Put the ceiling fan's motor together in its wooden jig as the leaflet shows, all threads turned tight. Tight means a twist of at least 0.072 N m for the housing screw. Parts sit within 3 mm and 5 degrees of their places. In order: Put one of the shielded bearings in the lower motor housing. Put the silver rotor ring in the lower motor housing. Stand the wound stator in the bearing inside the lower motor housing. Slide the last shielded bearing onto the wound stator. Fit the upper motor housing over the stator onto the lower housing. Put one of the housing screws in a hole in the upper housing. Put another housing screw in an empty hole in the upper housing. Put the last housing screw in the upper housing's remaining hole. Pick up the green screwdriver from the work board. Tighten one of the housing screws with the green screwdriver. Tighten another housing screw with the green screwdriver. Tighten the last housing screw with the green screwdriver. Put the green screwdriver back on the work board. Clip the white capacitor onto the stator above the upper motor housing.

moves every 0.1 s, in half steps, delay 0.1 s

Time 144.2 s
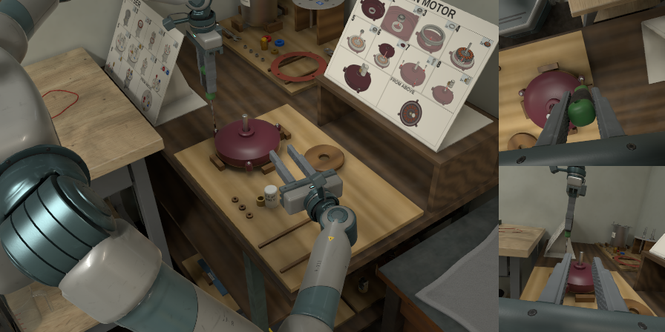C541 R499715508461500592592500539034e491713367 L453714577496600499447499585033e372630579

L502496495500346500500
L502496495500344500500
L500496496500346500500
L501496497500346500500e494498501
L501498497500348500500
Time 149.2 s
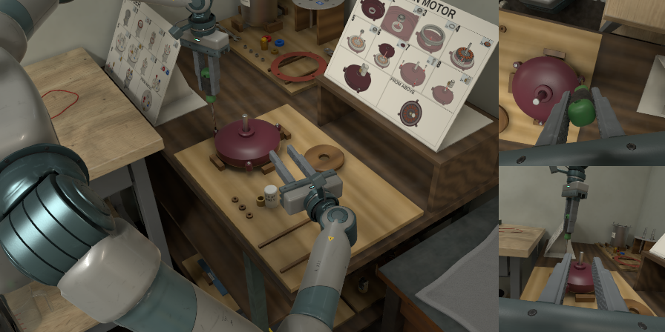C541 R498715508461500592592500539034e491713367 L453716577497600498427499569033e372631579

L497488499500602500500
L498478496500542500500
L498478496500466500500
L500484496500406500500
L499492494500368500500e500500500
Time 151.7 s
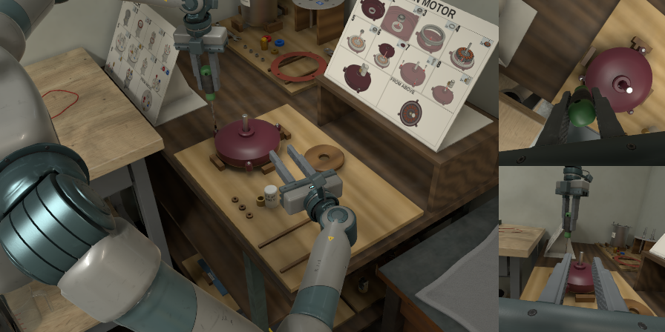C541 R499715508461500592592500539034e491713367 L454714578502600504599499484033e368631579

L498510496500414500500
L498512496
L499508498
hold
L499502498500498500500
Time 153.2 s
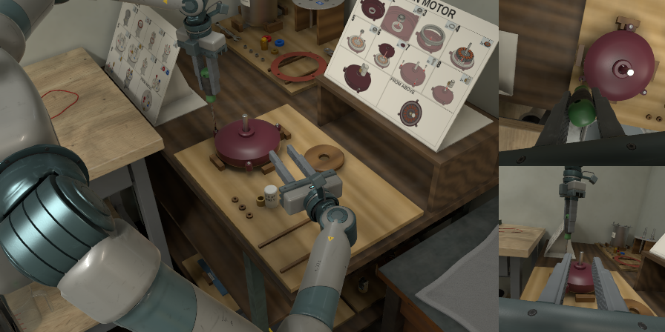C541 R498715508461500592592500539034e491713367 L454716578503600503579499439033e369631579

L499502494499652498500e504498500
L499502494499652498500
L499502494499652498500
L499502494499652498500
L499502494499652498500
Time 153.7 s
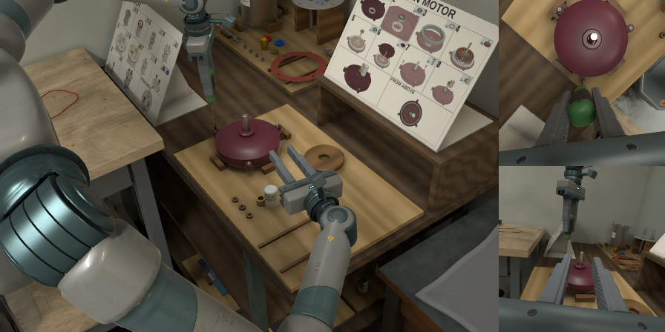C541 R499715508461500592592500539034e491713367 L454716578503600498478499402033e368631579

L497502495500652500500e515500499
L497502493500652500500
L497502495500652500500
L496502495498654501500
L496502495498656501500e515496499
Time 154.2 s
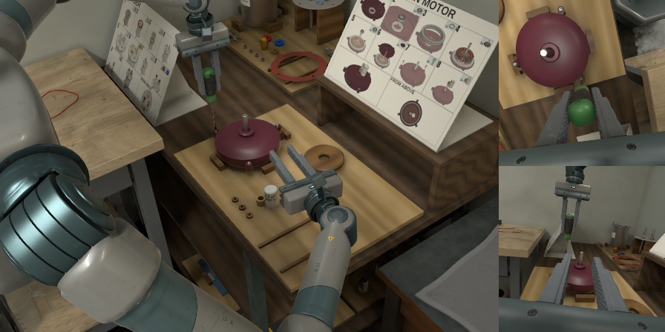C541 R499715508461500592592500539034e491713367 L454716577500600497405499469033e370631579

L496502497498658501500
L496502497500658500500
L496502497500658500500
L496502497500660500500
L497500499500646500500e506496499
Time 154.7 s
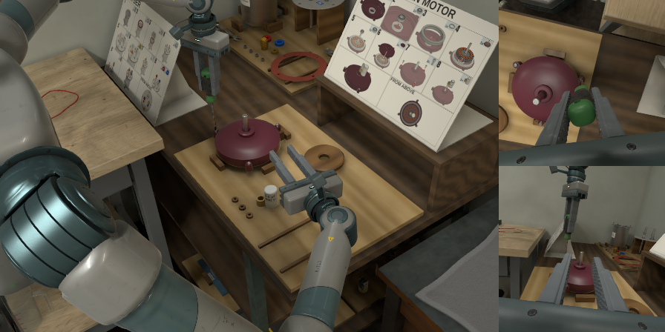C541 R499715508461500592592500539034e492713367 L453716577497600498420499560033e372630579

L497488499500602500500
L497478499500542500500
L498478496500466500500
L500484496500406500500
L499492494500368500500
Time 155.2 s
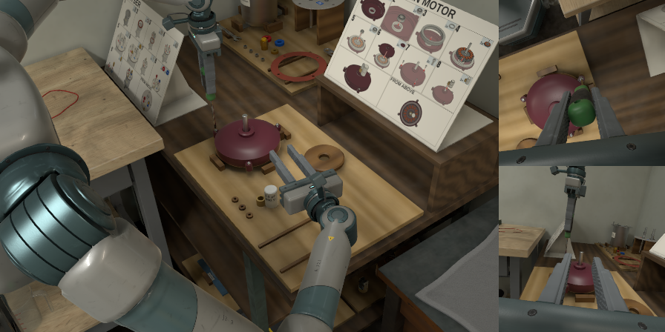C541 R499715508461500592592500539034e491713367 L453714578496600500465499594033e372629579

L500496496500352500500e500500500
L500496496500346500500
L503496496500344500500
L503496496500346500500
L503496496499348498500e494500501
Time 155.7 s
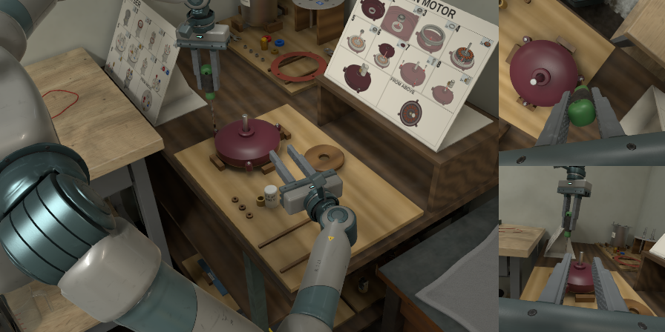C541 R499715508461500592592500539034e491713367 L453714577498600496401499513033e371629579

L501496497499348498500
L501496497500350500500
L501498497500350500500
L502498499500350500500
L502498499500350500500e500500500
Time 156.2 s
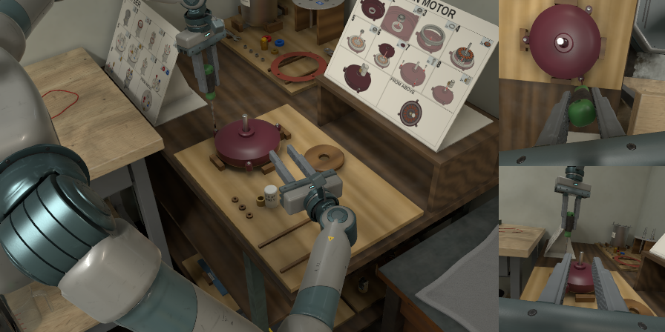C541 R499715508461500592592500539034e491713367 L454714577502600497439499421033e369630579

L500496500500350500500
L499496498500350500500
L497496499500350500500
L497498499500350500500e504500500
L497500499500350500500
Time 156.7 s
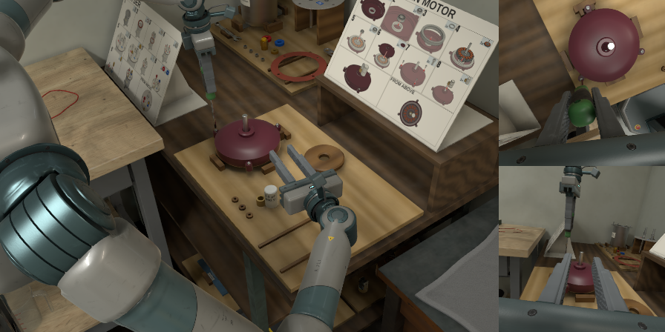C541 R499715508461500592592500539034e491713367 L454714578504600500527499404033e367630579

L499500498500350500500
L499502498501350502500
L497502499501350502500e520500499
L496502497501350502500
L496504497502372499500
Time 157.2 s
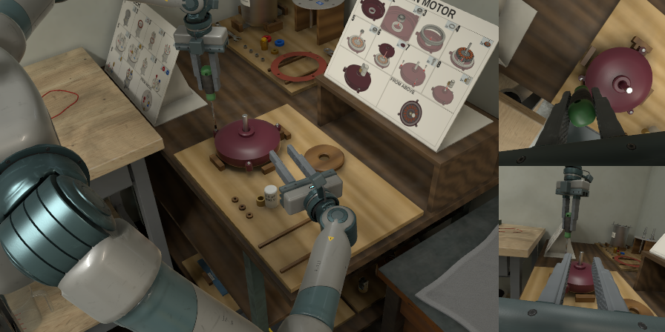C541 R499715508461500592592500539034e491713367 L454714578502600503597499474033e369631579

L496510497502414499500
L498512496
L498508496
L501504497500494500500
hold
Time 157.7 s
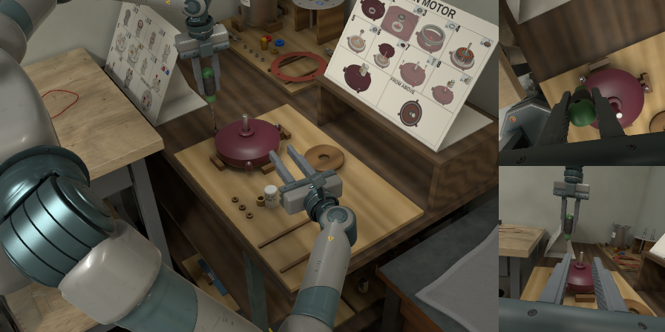C541 R498715508461500592592500539034e492713367 L453716578500600504595499532033e370631579

hold
hold
L499502498499546498500
L501502497499594498500
L501502497499630498500e496500500
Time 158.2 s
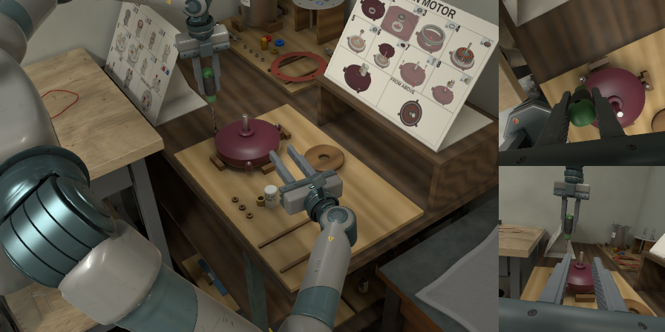C541 R499715508461500592592500539034e492713367 L454716578500600504598499522033e371631579

L503502496499644498500
L502502495499650498500
L502502495499652498500
L501502493499652498500e494496501
L501502493499652498500
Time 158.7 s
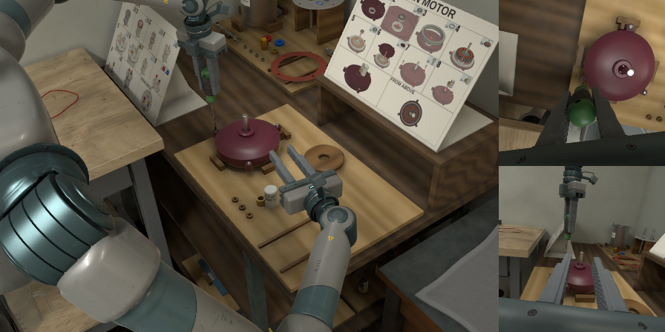C541 R498715508461500592592500539034e491713368 L454716578503600502573500431033e369631579

L499502494499652498500
L499502494499652498500
L499502494497652499500
L499502494498652501500e511500499
L499502494500652500500
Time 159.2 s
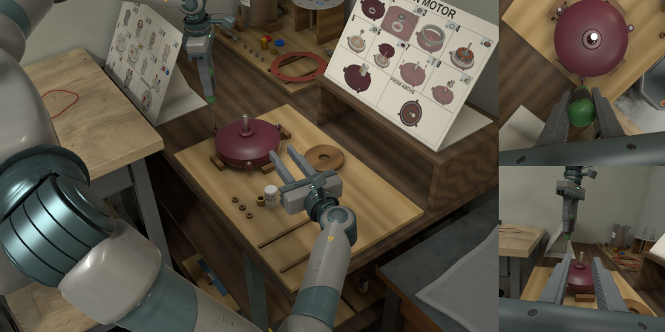C541 R499715508461500592592500539034e491713367 L454716578504600498478499402033e368631579

L498502492500652500500
L497502495500652500500
L497502495498652501500e517502498
L496502497498654501500
L496502495498656501500
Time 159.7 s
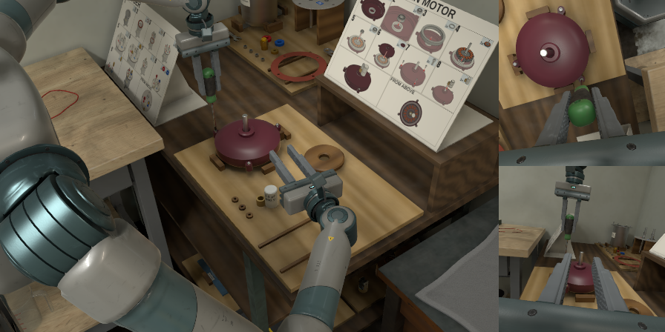C541 R499715508461500592592500539034e491713367 L454716577500600496405499469033e370631579

L496502495498658501500e515496499
L496502497500658500500
L496502497500660500500
L497502499500660500500
L497500499500646500500e511494499
